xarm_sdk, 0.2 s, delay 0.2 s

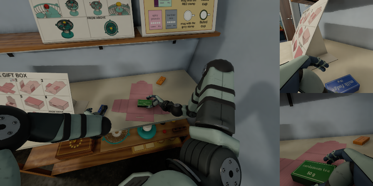R 452 -336 802, 55 63 -55, 78 -62 7, 61, tips 13 3 104, 20 76 105, 5 76 106, -9 34 55. L 540 -31 840, 55 -50 -67, -71 -70 -6, 65, tips 13 -1 104, 20 -78 105, 5 -78 105, -9 -34 55. Base. Head -34 46. Camera 121 -48 1345, 58 -39 -72, -56 -83 0
right.set_servo_cartesian([452.1, -336.2, 801.6, 172.4, -56.3, 57.9])
right.set_gripper_position(639)
right.move_thumb(13.0, 2.6, 104.5)
right.move_index(20.1, 75.6, 105.5)
right.move_middle(5.0, 75.9, 105.5)
right.move_ring(-8.8, 33.5, 54.7)
left.set_servo_cartesian([539.8, -30.9, 840.0, -175.0, -47.8, -49.0])
left.set_gripper_position(681)
left.move_thumb(12.9, -0.7, 104.3)
left.move_index(19.6, -78.0, 105.4)
left.move_middle(5.1, -77.8, 105.2)
left.move_ring(-8.6, -34.0, 55.2)
base.move(0.0, 0.0, 0.0)
head.move(-33.9, 45.8)

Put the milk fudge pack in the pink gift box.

right.set_servo_cartesian([450.3, -343.3, 838.8, 171.8, -55.3, 59.2])
right.set_gripper_position(685)
right.move_thumb(13.0, -0.4, 104.5)
right.move_index(20.1, 78.6, 105.5)
right.move_middle(5.0, 78.9, 105.5)
right.move_ring(-8.8, 33.5, 55.6)
left.set_servo_cartesian([550.8, -38.5, 817.3, -175.3, -47.8, -48.0])
left.set_gripper_position(684)
left.move_index(19.6, -77.8, 105.5)
left.move_middle(5.2, -78.0, 105.2)
left.move_ring(-8.6, -34.0, 55.1)
base.move(0.0, -0.2, 0.0)
